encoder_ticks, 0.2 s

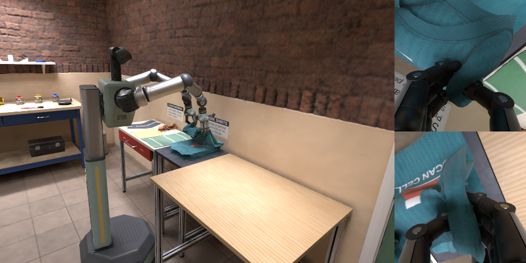R joints 111 8 -127 72 -56 22 -99, 673 -68 196, 16 5 -99, -23 -97 -9, 5, tips 0 -8 142, 23 9 145, 0 15 147, -23 9 145. L joints 109 17 -119 83 -61 10 109, 654 93 198, 22 -5 -97, -65 74 -19, 4, tips 0 6 142, 23 -8 145, 0 -16 147, -23 -7 145. Torso joints 790. Base. Camera -232 -1592 737, 46 83 -30, 88 -47 4
3306,2140,605,2868,1410,2300,923,5,0,-8,142,23,9,145,0,15,147,-23,9,145,3288,2245,696,2992,1354,2160,3288,4,0,6,142,23,-8,145,0,-16,147,-23,-7,145,790,0,0,2048

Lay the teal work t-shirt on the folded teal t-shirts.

3286,2146,603,2878,1411,2303,926,0,0,6,135,23,3,142,0,2,142,-23,3,143,3269,2244,688,3000,1364,2168,3298,0,0,-6,135,23,-3,143,0,-2,142,-23,-1,142,792,0,0,2048
